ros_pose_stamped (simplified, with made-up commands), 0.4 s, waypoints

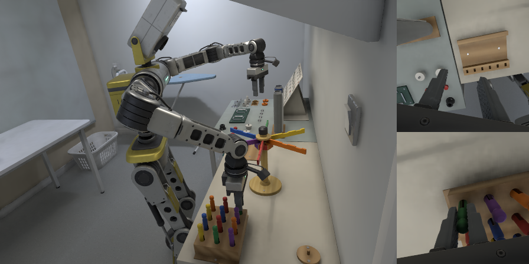R 345 -433 79, 0 -1 -100, -29 -96 1, 14. L 517 98 282, 1 0 -100, -66 -75 0, 45. Base. Camera 301 -1077 628, -7 91 -40, 99 2 -13
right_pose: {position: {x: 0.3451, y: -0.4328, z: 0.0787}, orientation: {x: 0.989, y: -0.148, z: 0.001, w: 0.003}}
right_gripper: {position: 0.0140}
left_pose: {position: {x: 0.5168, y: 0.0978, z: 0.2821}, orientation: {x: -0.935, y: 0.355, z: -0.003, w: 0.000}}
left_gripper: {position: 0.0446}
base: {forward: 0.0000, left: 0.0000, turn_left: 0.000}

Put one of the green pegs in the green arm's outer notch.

right_pose: {position: {x: 0.3444, y: -0.4326, z: 0.2389}, orientation: {x: 0.989, y: -0.148, z: -0.001, w: 0.000}}
right_gripper: {position: 0.0000}
left_pose: {position: {x: 0.5166, y: 0.0978, z: 0.2823}, orientation: {x: -0.935, y: 0.355, z: -0.003, w: 0.000}}
